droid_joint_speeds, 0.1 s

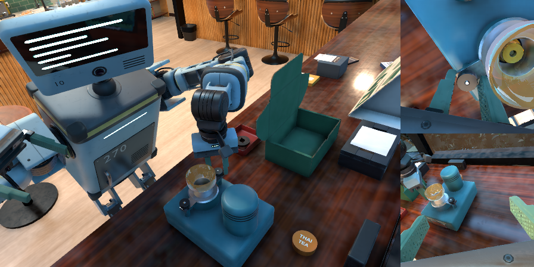R joints 74 82 14 138 -73 77 34, 344 -283 322, 77 48 -42, 51 -86 -7, 110. L joints 134 18 -91 88 -72 96 26, 494 51 133, 0 0 -100, -70 -72 0, 31. Torso joints 426. Base. Camera 846 -325 650, -58 55 -60, 74 66 -12

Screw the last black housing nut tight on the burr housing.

[0.00, 0.00, -0.01, 0.00, 0.00, -0.01, 0.00, 0.00, -0.03, 0.00, 0.03, -0.01, -0.03, 0.02, -0.30, 0.82, 0.000, 0.000, 0.000, 0.00]
